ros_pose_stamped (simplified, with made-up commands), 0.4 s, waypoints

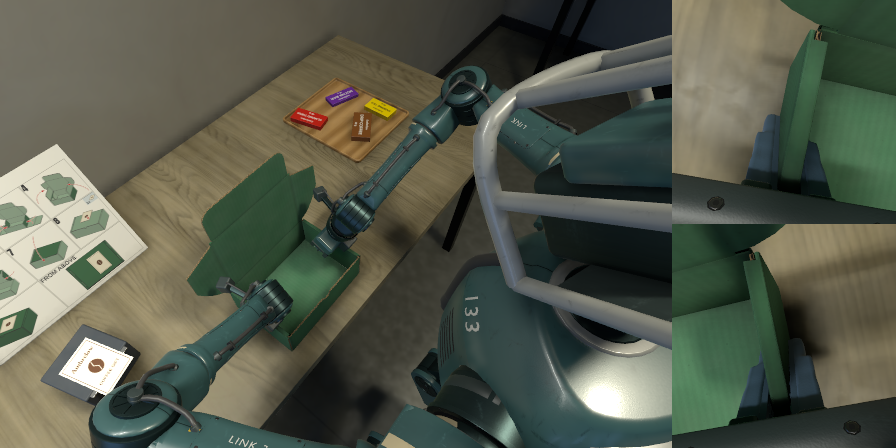R 489 -102 34, 43 2 -90, 2 -100 -2, 10. L 491 128 24, 42 1 -91, 1 -100 0, 9. Base. Camera 116 281 863, 38 -44 -81, -78 -63 -2
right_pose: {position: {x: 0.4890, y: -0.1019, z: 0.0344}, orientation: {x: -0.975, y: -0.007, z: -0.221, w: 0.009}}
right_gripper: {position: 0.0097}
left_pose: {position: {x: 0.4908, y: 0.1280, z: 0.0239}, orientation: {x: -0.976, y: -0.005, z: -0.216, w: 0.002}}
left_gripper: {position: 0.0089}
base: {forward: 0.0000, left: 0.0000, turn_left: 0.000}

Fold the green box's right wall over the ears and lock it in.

right_pose: {position: {x: 0.4891, y: -0.1005, z: 0.0354}, orientation: {x: -0.975, y: -0.012, z: -0.221, w: 0.009}}
right_gripper: {position: 0.0049}
left_pose: {position: {x: 0.4911, y: 0.1269, z: 0.0239}, orientation: {x: -0.976, y: -0.004, z: -0.219, w: 0.002}}
left_gripper: {position: 0.0000}
base: {forward: 0.0000, left: -0.0001, turn_left: 0.000}
